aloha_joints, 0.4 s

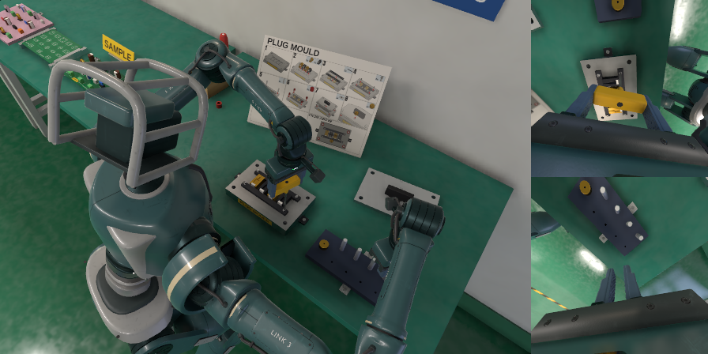R joints 130 76 -108 105 -75 109 -46, 380 -401 183, -1 0 -100, 97 -24 -1, 16. L joints 118 0 -94 92 -63 89 -4, 344 -79 157, 1 6 -100, -100 6 -1, 76. Torso joints 260. Base. Camera -48 -517 944, 37 49 -79, 82 -57 2
[2.052, -0.003, -1.638, 1.600, -1.098, 1.555, -0.062, 0.69, 2.270, 1.319, -1.880, 1.824, -1.308, 1.894, -0.806, 0.14, 0.260, 0.000, 0.000, 0.000]

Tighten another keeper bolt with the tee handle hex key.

[2.007, 0.002, -1.613, 1.621, -1.165, 1.561, -0.465, 0.60, 2.272, 1.314, -1.879, 1.816, -1.306, 1.898, -0.809, 0.14, 0.257, 0.000, 0.000, 0.000]
